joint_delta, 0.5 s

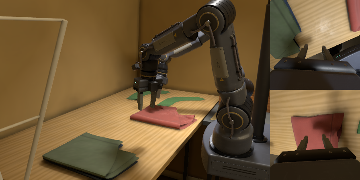R joints 26 28 19 95 -18 53 5, 492 -276 109, 10 24 -97, -8 -97 -25, 50. L joints -4 14 14 110 -22 60 -8, 402 151 179, 5 -8 -100, -59 -81 3, 50. Torso joints 452. Base. Camera 50 1183 507, 36 -91 -23, -93 -37 3

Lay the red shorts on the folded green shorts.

R362513460529361460695500 L390548504551473395775500
